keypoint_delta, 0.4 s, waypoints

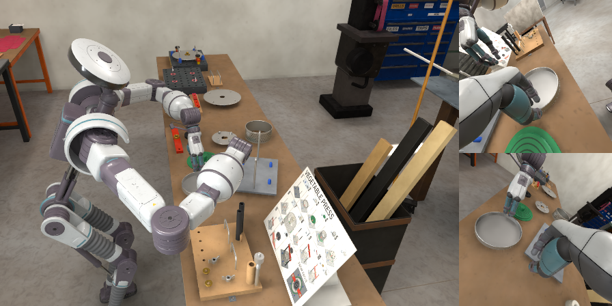R 39 984 1328, 3 100 1, -3 -1 100, 16, tips 22 40 153, 29 76 155, 6 76 155. L -144 1067 1527, 0 100 0, -40 0 92, 16, tips 21 -40 153, 30 -76 154, 6 -77 154. Base. Camera 1107, 1 54 84, 100 -3 0

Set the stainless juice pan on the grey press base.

R411528521507500494483501499t500500500i500500500m500500500 L498506496500500495496500503t500500500i500500500m500500500 B500500500
